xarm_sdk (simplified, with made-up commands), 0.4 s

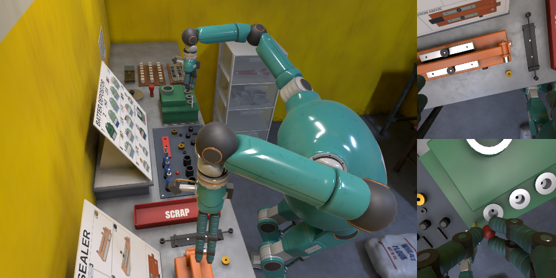R 538 -365 167, -1 -1 -100, -20 -98 1, 4, tips 0 -12 146, 12 11 147, -12 8 146. L 393 464 301, 0 0 -100, 0 -100 0, 126, tips 0 75 145, 12 -74 147, -12 -74 147. Base. Camera 397 858 862, 2 -78 -63, -99 -8 7
right.set_servo_cartesian([537.6, -364.6, 166.7, 179.5, 0.3, -11.3])
right.set_gripper_position(27)
right.move_thumb(0.0, -11.5, 145.6)
right.move_index(11.5, 10.6, 147.3)
right.move_middle(-11.5, 8.5, 145.5)
left.set_servo_cartesian([393.5, 464.0, 301.2, 180.0, 0.0, 0.0])
left.set_gripper_position(850)
left.move_thumb(0.0, 75.1, 145.4)
left.move_index(11.5, -74.1, 146.5)
left.move_middle(-11.5, -74.1, 146.5)
base.move(0.0, 0.0, 0.0)

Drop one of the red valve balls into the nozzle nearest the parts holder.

right.set_servo_cartesian([531.3, -373.5, 167.0, 179.4, 0.5, -11.6])
right.set_gripper_position(0)
right.move_thumb(0.0, -4.9, 142.9)
right.move_index(11.5, 3.2, 144.4)
right.move_middle(-11.5, 5.2, 144.1)
left.set_servo_cartesian([393.6, 464.1, 301.1, 180.0, 0.0, 0.0])
